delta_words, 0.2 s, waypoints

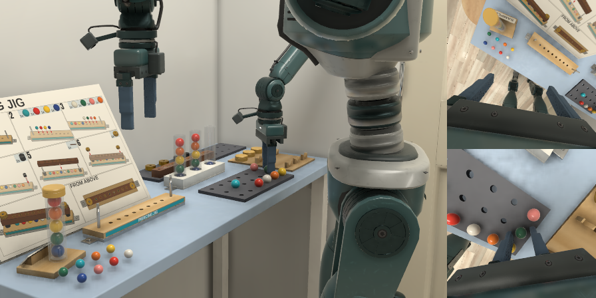R 123 404 1524, 0 100 -1, -20 1 98, 35. L -150 181 1029, 0 100 0, 20 0 98, 110. Base. Camera 431, 0 23 97, 100 0 0

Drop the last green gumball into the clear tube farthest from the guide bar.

R up 1 tipaway 0 close 18 L right 0 B500500500
